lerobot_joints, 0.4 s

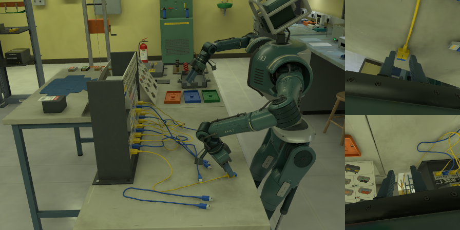R joints 71 96 -71 127 80 -55 20, 421 -369 1056, 56 15 -81, -26 97 0, 35. L joints 80 74 -106 105 102 -85 -134, 299 354 887, -44 -15 -89, 30 -95 1, 31. Torso joints 443. Base. Camera 495 1583 1615, 1 -93 -37, -100 0 -3
{"right_j1.pos": 71.3, "right_j2.pos": 96.4, "right_j3.pos": -70.9, "right_j4.pos": 127.5, "right_j5.pos": 80.1, "right_j6.pos": -55.1, "right_j7.pos": 20.3, "right_grip.pos": 32, "left_j1.pos": 80.1, "left_j2.pos": 73.6, "left_j3.pos": -105.8, "left_j4.pos": 105.2, "left_j5.pos": 101.7, "left_j6.pos": -84.7, "left_j7.pos": -133.8, "left_grip.pos": 28, "t1.pos": 442.6, "forward.pos": 0.0, "left.pos": 0.0, "turn_left.pos": 0.0}

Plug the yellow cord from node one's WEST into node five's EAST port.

{"right_j1.pos": 71.2, "right_j2.pos": 96.4, "right_j3.pos": -70.9, "right_j4.pos": 127.5, "right_j5.pos": 80.1, "right_j6.pos": -55.1, "right_j7.pos": 20.3, "right_grip.pos": 32, "left_j1.pos": 78.8, "left_j2.pos": 73.4, "left_j3.pos": -106.2, "left_j4.pos": 105.3, "left_j5.pos": 100.9, "left_j6.pos": -83.1, "left_j7.pos": -133.8, "left_grip.pos": 28, "t1.pos": 442.6, "forward.pos": 0.2, "left.pos": 0.0, "turn_left.pos": 0.0}
